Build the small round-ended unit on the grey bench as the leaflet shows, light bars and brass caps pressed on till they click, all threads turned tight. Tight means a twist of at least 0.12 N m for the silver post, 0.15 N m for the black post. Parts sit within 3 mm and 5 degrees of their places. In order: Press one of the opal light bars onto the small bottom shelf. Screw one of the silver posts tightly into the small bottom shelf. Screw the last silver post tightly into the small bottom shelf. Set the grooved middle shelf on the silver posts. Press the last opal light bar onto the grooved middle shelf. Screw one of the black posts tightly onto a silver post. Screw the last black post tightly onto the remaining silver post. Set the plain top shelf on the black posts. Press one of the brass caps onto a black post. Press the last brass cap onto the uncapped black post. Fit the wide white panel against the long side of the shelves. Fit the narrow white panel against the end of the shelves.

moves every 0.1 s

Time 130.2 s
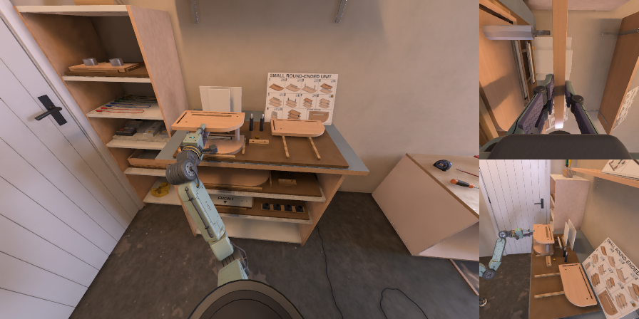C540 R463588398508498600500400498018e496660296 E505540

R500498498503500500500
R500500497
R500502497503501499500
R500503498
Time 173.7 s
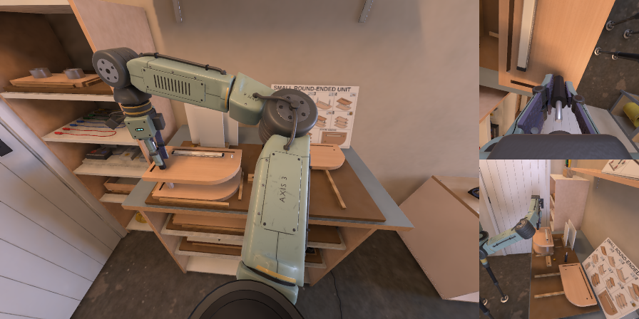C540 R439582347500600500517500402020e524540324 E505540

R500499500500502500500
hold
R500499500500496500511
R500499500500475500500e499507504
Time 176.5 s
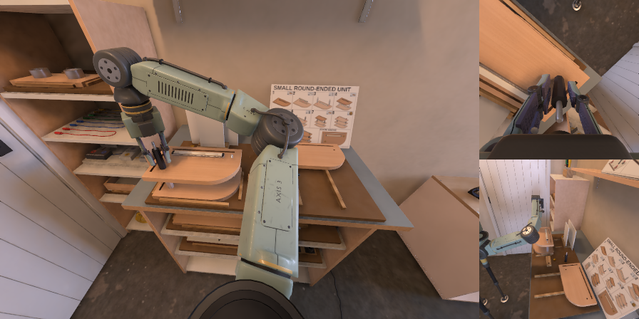C540 R439582347500600500417499444031e522552329 E505540

R500500500500535500500e503485493
R500500500500556500500
R500500500500560500500e503479489
R500500500500561500500e501486493
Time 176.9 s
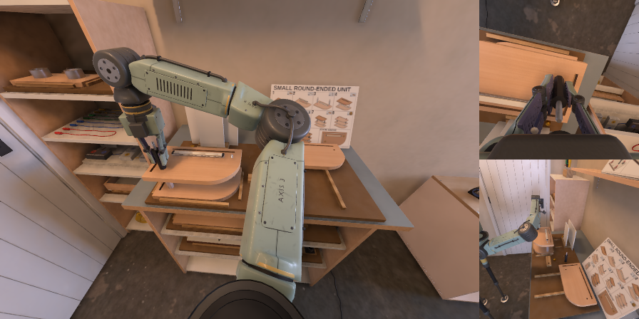C540 R439582347499600500400499498020e524545326 E505540

R500500500500561500500
R500500500500560500500e499501501
R501500500500560500500
R500500500499560500500e499501501
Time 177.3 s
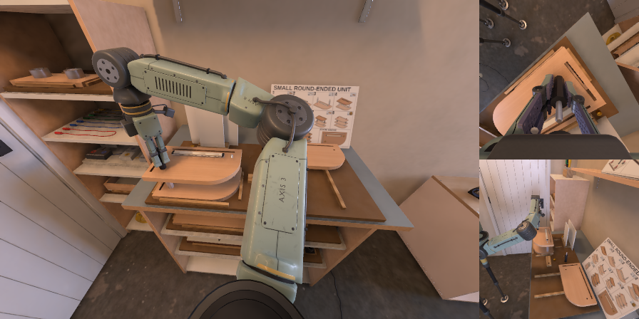C540 R439582347500600500436500577020e524543325 E505540

R500500500499561500500e499500500
R500500500499560500500e499501501
R501500499499561500500e500502501
R500500499499560500500e500499500
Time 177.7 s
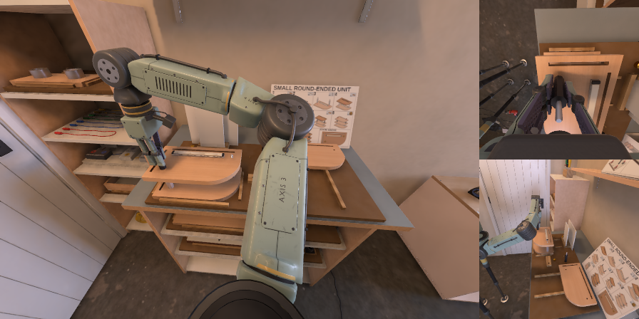C540 R439583347500600500510500600020e524544325 E505540

R500500499499560500500e499502501
R500500499499560500500e499500500
R500500500499560500500e499502501
R500500499499561500500
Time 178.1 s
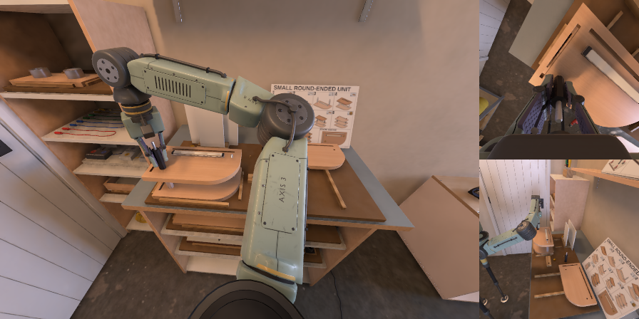C540 R439582347500600500589500545020e524543325 E505540

R500500499500560500500e500499500
R500500499500561500500e500502501
R500500500500560500500e500501501
R500500500500561500500e500502501
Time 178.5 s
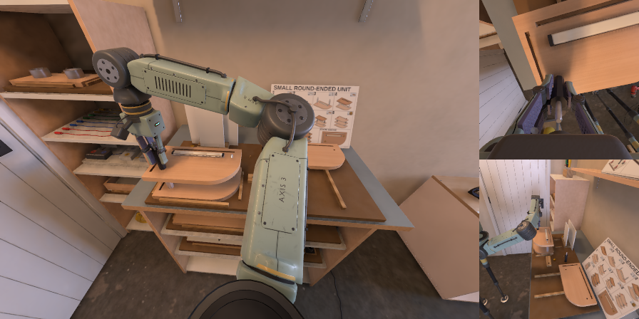C540 R439583347500600500591500459020e524543325 E505540

R500500500500560500500
R500500500500560500500e501491495
R500500500500557500500e500497498
R500500500500536500500
